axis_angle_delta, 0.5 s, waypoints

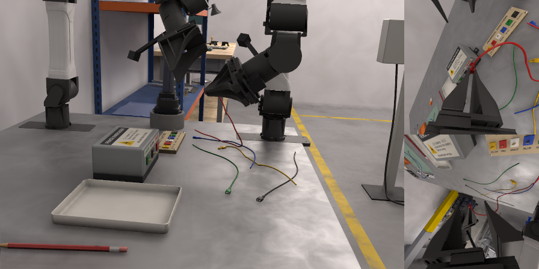R 187 38 1043, 65 36 -66, -75 25 -60, 48. L 263 125 1020, -8 -80 -59, -32 58 -75, 9. Camera 1118 141 1168, -96 -3 -28, -5 100 4

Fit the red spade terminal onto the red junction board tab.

right position: 1.9 3.2 -0.6; rotation: -0.49 -0.82 0.29 14.5
left position: -0.9 -1.2 0.1; rotation: -0.64 0.73 0.24 11.8; gripper: 0.0
